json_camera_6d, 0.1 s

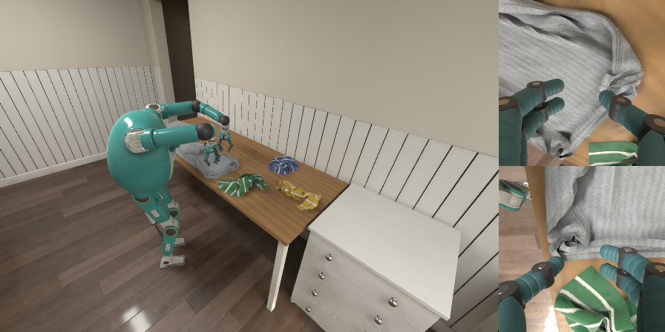R -261 -22 1463, -4 86 51, 71 -34 62, 38, tips 0 -28 145, 12 27 147, -12 27 147. L -186 -126 1608, -4 86 51, 98 15 -16, 37, tips 0 28 146, 12 -27 147, -12 -27 147. Base. Camera 1666, 5 -85 -52
{"right": {"position": [-0.261, -0.022, 1.463], "rotation": [-0.708, -0.386, 0.592, 0.705, -0.338, 0.623], "gripper": 0.038, "thumb": [0.000, -0.028, 0.145], "index": [0.012, 0.027, 0.147], "middle": [-0.012, 0.027, 0.147]}, "left": {"position": [-0.186, -0.126, 1.608], "rotation": [0.214, -0.494, 0.842, 0.976, 0.145, -0.163], "gripper": 0.037, "thumb": [0.000, 0.028, 0.146], "index": [0.012, -0.027, 0.147], "middle": [-0.012, -0.027, 0.147]}, "base": [0.000, 0.000, 0.000]}

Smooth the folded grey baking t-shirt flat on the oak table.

{"right": {"position": [-0.264, -0.015, 1.467], "rotation": [-0.708, -0.387, 0.591, 0.705, -0.338, 0.623], "gripper": 0.039, "thumb": [0.000, -0.029, 0.146], "index": [0.012, 0.028, 0.147], "middle": [-0.012, 0.027, 0.147]}, "left": {"position": [-0.166, -0.102, 1.600], "rotation": [0.273, -0.484, 0.831, 0.961, 0.176, -0.214], "gripper": 0.038, "thumb": [0.000, 0.027, 0.145], "index": [0.012, -0.027, 0.147], "middle": [-0.012, -0.027, 0.147]}, "base": [0.000, 0.000, 0.000]}
